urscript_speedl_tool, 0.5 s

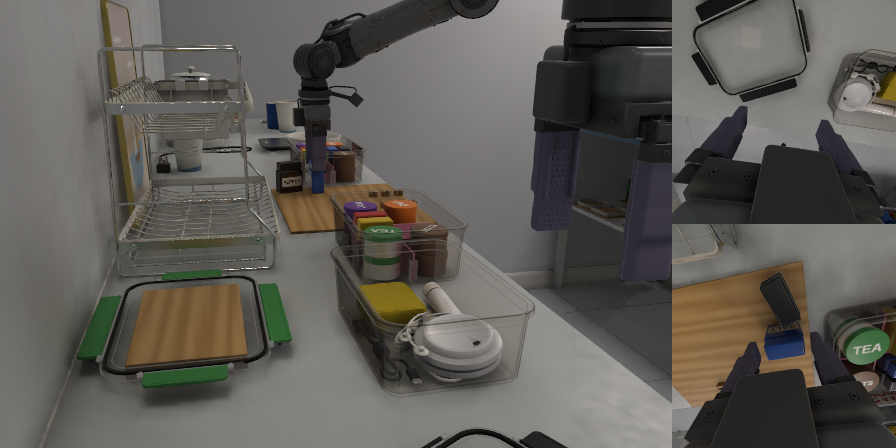R -44 253 1291, 0 100 0, -20 0 98, 68. L 175 127 394, 0 100 0, -21 0 98, 94. Base. Camera 324, 0 29 96, 100 0 0

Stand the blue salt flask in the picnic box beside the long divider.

speedl(in_tool([0.000, 0.000, 0.000, 0.00, 0.00, 0.00]), a=5) # right
rq_move(137) # right
speedl(in_tool([0.000, 0.000, 0.000, 0.00, 0.00, 0.00]), a=5) # left
rq_move(0) # left
set_base([0.000, 0.000, 0.000])
